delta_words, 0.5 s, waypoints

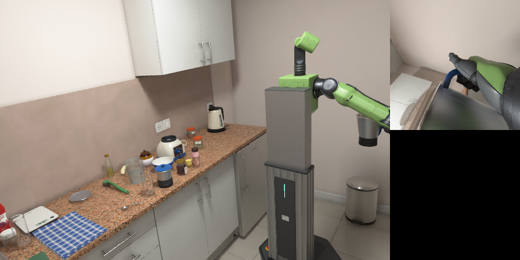R 1004 543 1693, -78 -33 53, 53 8 84, 0, tips 65 95 79, 22 40 62, 5 41 57, -12 44 54. Base. Camera 1703, -3 29 96, 99 11 0

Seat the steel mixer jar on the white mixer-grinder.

R away 2 tipleft 1t499501501i501503494m500504498r500502497 B514501562
